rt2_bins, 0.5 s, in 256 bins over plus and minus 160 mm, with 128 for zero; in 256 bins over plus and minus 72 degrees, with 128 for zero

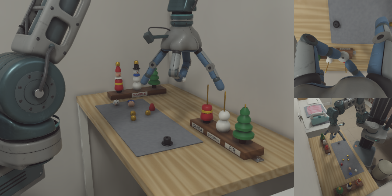R 469 -314 159, 0 1 -100, 100 10 0, 20, tips 0 -19 127, 107 0 151, 0 20 127, -108 0 150. Camera -289 -586 370, 85 43 -30, 44 -90 -2

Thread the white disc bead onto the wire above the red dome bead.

0 186 90 126 128 128 128 247 128 128 128 128 128 128 128 128 128 128 128 128
